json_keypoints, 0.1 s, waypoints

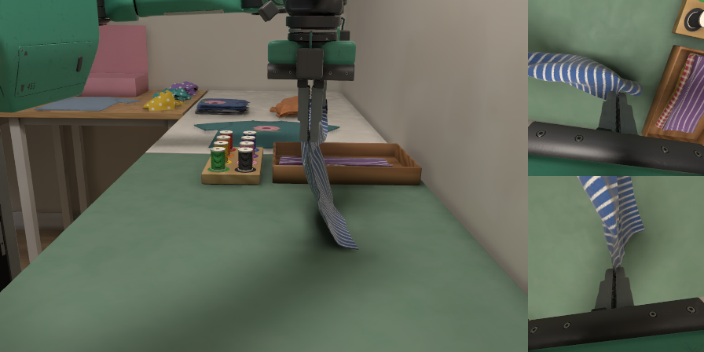R 618 -184 180, 0 0 -100, 100 1 0, 3. L 620 3 199, 0 1 -100, -14 99 1, 3. Base. Camera 664 -848 321, -15 94 -29, 99 16 1
{"right": {"points": [618.1, -184.0, 299.9, 607.2, -183.8, 179.8, 629.8, -183.7, 179.9]}, "left": {"points": [619.8, 1.6, 319.2, 618.6, 13.8, 199.3, 621.8, -8.6, 199.2]}, "base": [0.0, 0.0, 0.000]}

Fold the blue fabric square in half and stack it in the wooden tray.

{"right": {"points": [598.9, -186.8, 319.9, 587.1, -187.1, 199.9, 610.4, -187.0, 199.8]}, "left": {"points": [600.5, -1.3, 339.2, 598.9, 10.3, 219.3, 602.0, -11.6, 219.2]}, "base": [-0.2, 0.3, 0.000]}
